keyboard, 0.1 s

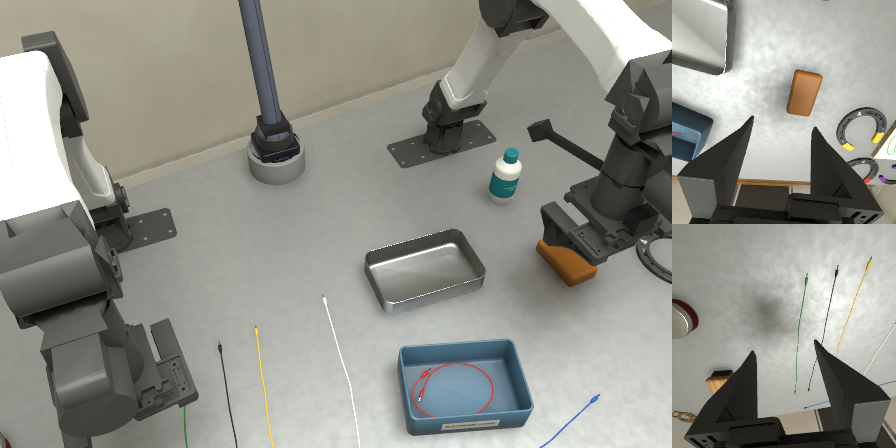R -232 612 321, 4 100 -1, 89 -3 46, 75. L 318 618 546, 3 100 0, 91 -3 41, 75. Camera 732, 0 74 67, 100 1 0

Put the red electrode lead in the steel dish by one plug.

L> x3
